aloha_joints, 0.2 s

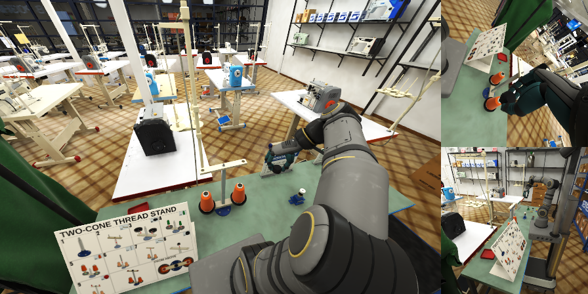R joints 10 -14 -41 103 26 98 -104, 261 -163 409, 0 0 -100, 56 83 0, 22, tips 13 17 105, 18 53 105, 3 49 105. Torso joints 573. Base. Camera 18 128 775, 72 -27 -64, -36 -93 0
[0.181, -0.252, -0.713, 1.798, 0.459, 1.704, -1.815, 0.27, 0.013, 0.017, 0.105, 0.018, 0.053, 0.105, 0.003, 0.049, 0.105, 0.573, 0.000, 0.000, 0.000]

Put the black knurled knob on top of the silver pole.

[0.072, -0.214, -0.587, 1.791, 0.519, 1.674, -1.782, 0.09, 0.012, 0.037, 0.100, 0.017, 0.042, 0.101, 0.003, 0.042, 0.102, 0.573, 0.000, 0.000, 0.000]
